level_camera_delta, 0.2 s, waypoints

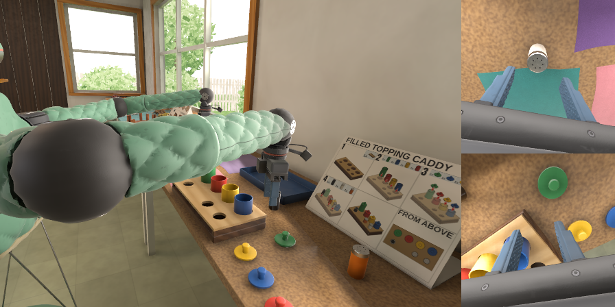R 129 329 680, -1 100 0, 13 0 -99, 46. L -131 326 1480, 0 100 0, 13 0 -99, 65. Base. Camera 1235, 1 29 96, 100 -5 0

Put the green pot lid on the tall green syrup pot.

R525506481500500499500 L500500500 B500500500
